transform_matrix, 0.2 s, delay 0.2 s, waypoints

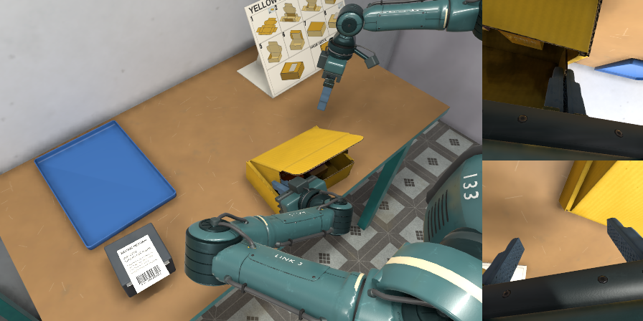R 547 -236 175, -2 20 -98, -47 86 18, 110. L 456 33 102, 86 -13 -49, 14 99 -3, 2. Base. Camera 108 467 879, 47 -42 -78, -67 -74 -1
right matrix: -0.882 -0.471 -0.017 0.547 -0.465 0.863 0.197 -0.236 -0.078 0.182 -0.980 0.175; gripper: 0.110
left matrix: -0.488 0.136 0.862 0.456 0.041 0.990 -0.132 0.033 -0.872 -0.029 -0.489 0.102; gripper: 0.002
base: 0.000 0.000 0.000

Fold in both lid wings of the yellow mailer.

right matrix: -0.854 -0.518 -0.047 0.564 -0.501 0.794 0.343 -0.184 -0.140 0.317 -0.938 0.165
left matrix: -0.496 0.142 0.857 0.457 0.042 0.989 -0.139 0.032 -0.867 -0.033 -0.496 0.101; gripper: 0.000
